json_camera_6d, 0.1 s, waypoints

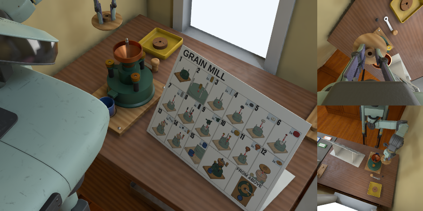R -160 -279 1263, 1 68 73, 99 -12 11, 25. Base. Camera 1004, -1 -68 -73
{"arm": {"position": [-0.160, -0.279, 1.263], "rotation": [-0.161, -0.719, 0.677, 0.987, -0.121, 0.106], "gripper": 0.025}, "base": [0.000, 0.000, 0.000]}

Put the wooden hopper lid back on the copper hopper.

{"arm": {"position": [-0.124, -0.263, 1.220], "rotation": [-0.046, -0.726, 0.686, 0.999, -0.038, 0.027], "gripper": 0.020}, "base": [0.000, 0.000, 0.000]}
